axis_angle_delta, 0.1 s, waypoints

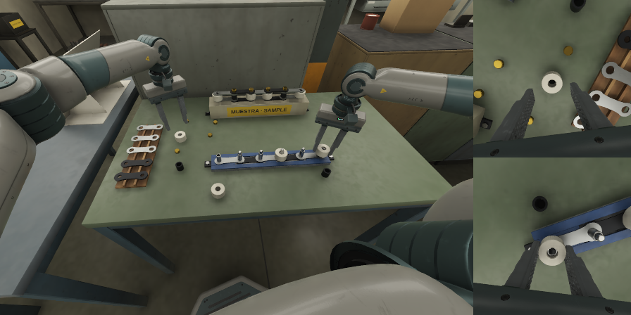R 446 -491 50, 0 0 -100, 71 71 0, 43. L 745 -14 85, 0 0 -100, -26 97 0, 63. Camera 129 -31 534, 61 -23 -75, -36 -93 0

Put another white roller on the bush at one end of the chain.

right position: 0.0 0.0 -1.1; rotation: 0.87 0.37 0.33 0.1; gripper: 3.2
left position: 0.1 0.0 0.0; rotation: 0.38 0.64 -0.67 0.1
